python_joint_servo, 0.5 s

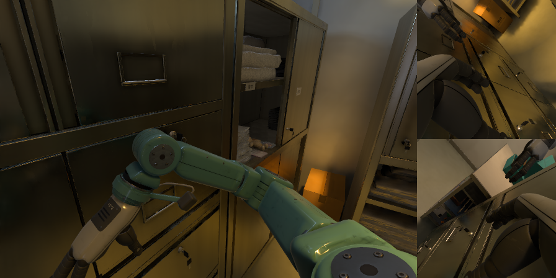R joints 66 51 -42 125 95 -82 -23, 379 -150 307, 17 0 -99, 5 100 0, 96, tips 15 -9 124, 21 103 125, 4 104 126. L joints 67 51 -43 123 96 -83 -26, 385 151 304, 17 1 -99, -2 100 0, 83, tips 15 3 124, 21 -95 126, 4 -96 126. Torso joints 397. Base. Head -52 20. Camera 98 -72 633, 58 -74 -34, -78 -62 0
right.servo_j([1.154, 0.896, -0.733, 2.183, 1.658, -1.437, -0.394])
right.gripper.move(0.096)
right.move_thumb(0.015, -0.009, 0.124)
right.move_index(0.021, 0.103, 0.125)
right.move_middle(0.004, 0.104, 0.126)
left.servo_j([1.169, 0.883, -0.758, 2.145, 1.669, -1.441, -0.450])
left.gripper.move(0.083)
left.move_thumb(0.015, 0.003, 0.124)
left.move_index(0.021, -0.095, 0.126)
left.move_middle(0.004, -0.096, 0.126)
torso.move(0.397)
base.move(0.000, 0.000, 0.000)
head.move(-0.900, 0.352)

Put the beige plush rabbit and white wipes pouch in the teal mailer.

right.servo_j([1.153, 0.898, -0.732, 2.184, 1.660, -1.436, -0.396])
right.move_middle(0.004, 0.103, 0.126)
left.servo_j([1.171, 0.882, -0.759, 2.146, 1.668, -1.442, -0.448])
left.gripper.move(0.084)
left.move_index(0.021, -0.096, 0.126)
base.move(-0.014, -0.147, -0.008)
head.move(-0.899, 0.352)
